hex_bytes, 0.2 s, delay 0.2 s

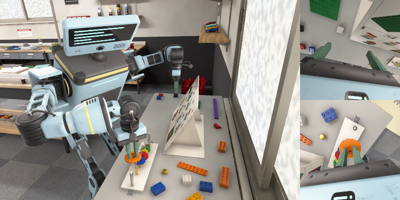R -94 521 653, 0 100 0, -91 0 -42, 18. L 143 456 1199, 0 100 0, -17 0 -99, 110. Base. Camera 638, -2 41 91, 100 5 0

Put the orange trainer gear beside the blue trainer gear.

8047F7812800800800EA5800800800800800800000800800800
